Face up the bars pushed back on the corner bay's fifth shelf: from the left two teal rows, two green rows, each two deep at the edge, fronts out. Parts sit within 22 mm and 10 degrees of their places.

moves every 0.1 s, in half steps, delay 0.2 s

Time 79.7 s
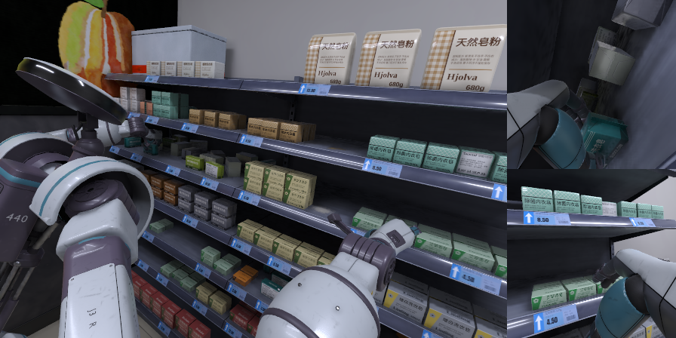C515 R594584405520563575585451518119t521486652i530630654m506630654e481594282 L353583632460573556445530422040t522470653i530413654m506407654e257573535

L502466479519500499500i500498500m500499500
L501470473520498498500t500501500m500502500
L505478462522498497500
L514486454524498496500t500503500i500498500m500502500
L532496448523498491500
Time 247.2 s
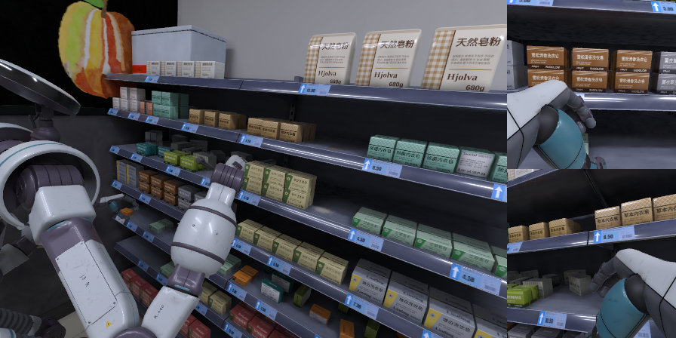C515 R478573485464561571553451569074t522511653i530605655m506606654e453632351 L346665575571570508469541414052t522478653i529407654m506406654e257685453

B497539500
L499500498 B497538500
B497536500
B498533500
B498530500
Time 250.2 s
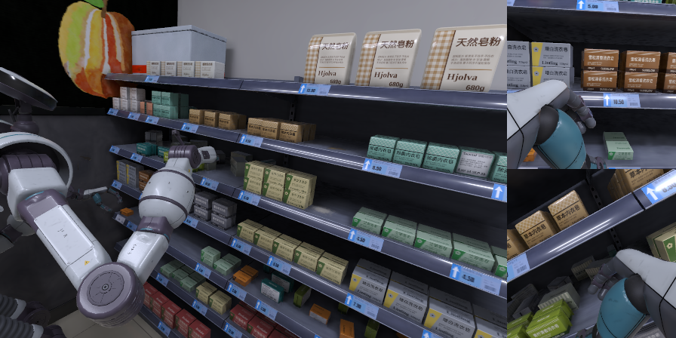C515 R447569524459544580586488550062t522517653i530599655m506599654e434612371 L314665594571570508469541414052t522478653i529407654m506406654e225685472

R503494537497526538500
R503494529500524534500
R503498522500524532500
R507498517499522527500e516448513
R507498514500520524500e515480521
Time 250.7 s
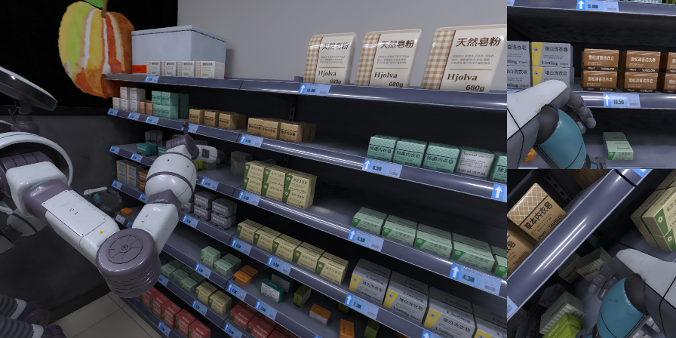C515 R448566535464532587593520531062t522517653i530599655m506599654e443592374 L314665594571570508469541414052t522478653i529407654m506406654e225685472

R507500514499520523500
R507502517498522518500
R506504523497524517500
R508504529496528515500
R510504535494532512500
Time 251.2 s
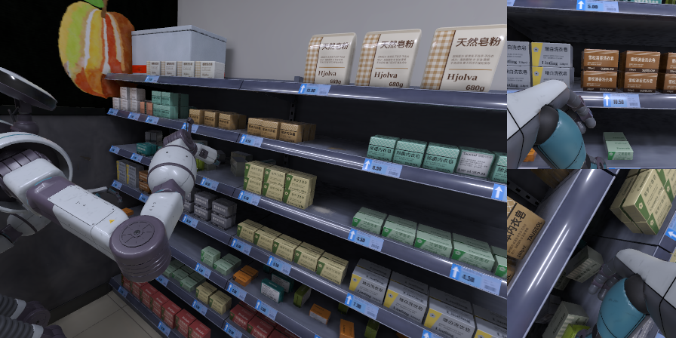C515 R450566539475526593591540513062t522517653i530599655m506599654e447589381 L314665594571570508469541414052t522478653i529407654m506406654e225685472

R510506542495536506500
R513506550495540496500
R517508556494542485500
R523508557495542472500
R523506554498538462500
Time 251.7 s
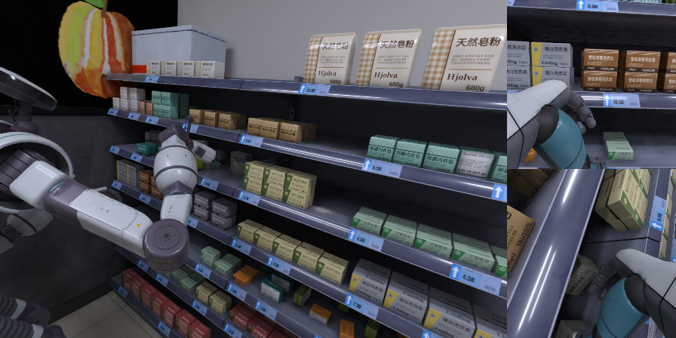C515 R454567548500528596587547486062t522517653i530599655m506599654e452602409 L314665594571570508469541414052t522478653i529407654m506406654e225685472

R526504548501534453500e497516580
R528502541502532447500e497512558
R533500533501528446500e496510539
R536500531500524444500e497510527
R548498530498516441500e499504506
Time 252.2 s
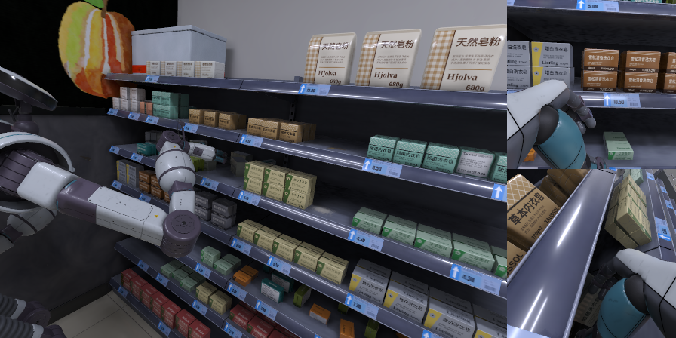C515 R462568560539522590589517457062t522517653i530599655m506599654e453607433 L314665594571570508469541414052t522478653i529407654m506406654e225685472

R556498532495510443500e502498492
R568492531490502451500e504488481
R572488533487496460500e506482477
R570488531485492471500e508478477
R564488529485490481500
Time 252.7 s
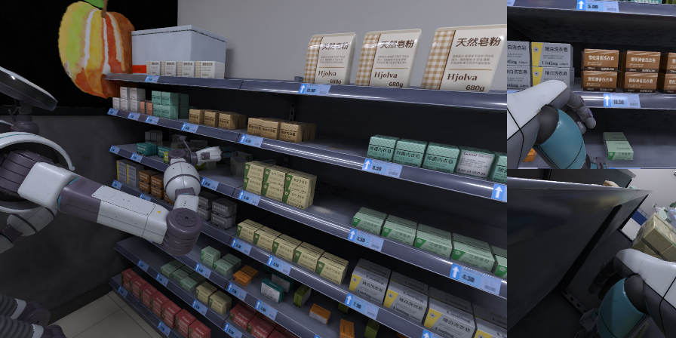C515 R475565568555502583581474447062t522516653i530599655m506599654e453606435 L314665594571570508469541414052t522478653i529407654m506406654e225684472

R554492526483492490500
R548492523485494493500
R535496519488496496500
R526498513492498498500
R515500507494498499500
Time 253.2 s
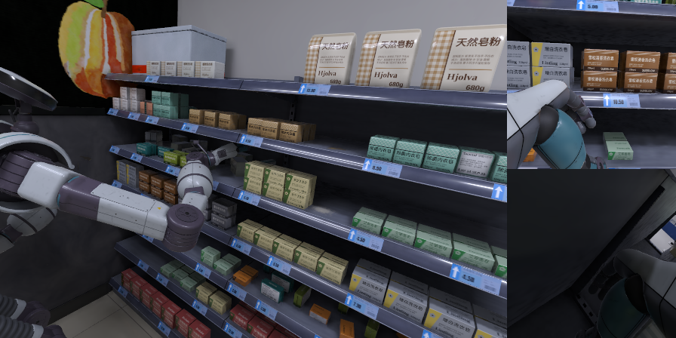C515 R490562576550505586578455457062t522516653i530599655m506599654e455601432 L314665594571570508469541414052t522478653i529407654m506406654e225685472

hold
hold
hold
R509498506497500499500e502490503
R519498514496498501500e503486508
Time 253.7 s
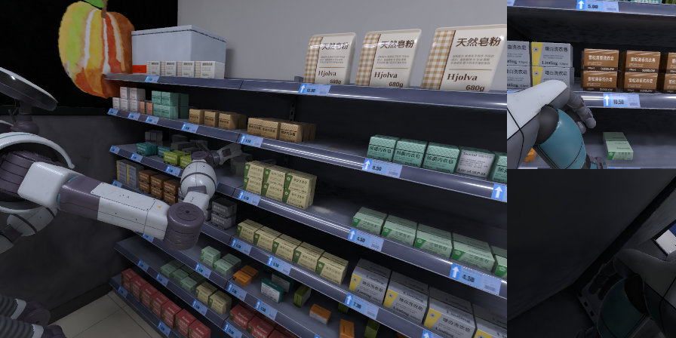C515 R494562578549508587578453460062t522516653i530599655m506599654e455601433 L314665594571570508469541414052t522478653i529407654m506406654e225685472

R531496520491498501500
R537500525488496504500
R544500528481500504500
R548508530475502505500e505474528
R552514532466506507500e505466535
